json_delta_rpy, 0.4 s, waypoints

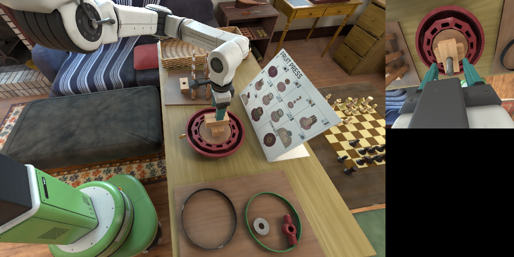R 658 -133 187, 2 0 -100, -43 -90 -1, 62. Base. Camera 330 -452 705, 32 48 -82, 82 -57 -1

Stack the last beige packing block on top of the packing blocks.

{"arm": {"position": {"x": 8.3, "y": 43.0, "z": 60.4}, "rotation": {"roll": -0.3, "pitch": 0.4, "yaw": -10.4}, "grip": 0.61}, "base": {"forward": -0.1, "left": 0.2, "turn_left": 0.0}}
